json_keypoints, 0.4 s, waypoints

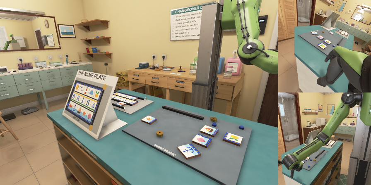R 345 -480 67, 6 -24 -97, -97 -26 0, 42, tips 15 8 124, 15 86 125, 6 44 74, -10 40 66. Base. Camera 228 -1159 367, -63 71 -32, 75 66 -3
{"arm": {"points": [338.0, -451.1, 182.8, 375.3, -472.1, 66.5, 315.5, -488.1, 66.7], "thumb": [15.1, 7.8, 124.3], "index": [15.0, 85.7, 125.3], "middle": [6.4, 43.7, 74.4], "ring": [-9.5, 40.4, 66.0]}, "base": [0.0, 0.0, 0.000]}

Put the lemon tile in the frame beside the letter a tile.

{"arm": {"points": [336.5, -451.6, 182.6, 373.7, -472.8, 66.3, 314.2, -488.8, 66.5], "index": [14.8, 85.0, 125.4], "middle": [6.4, 43.7, 74.5], "ring": [-9.6, 40.5, 65.4]}, "base": [-0.4, 0.0, -0.166]}
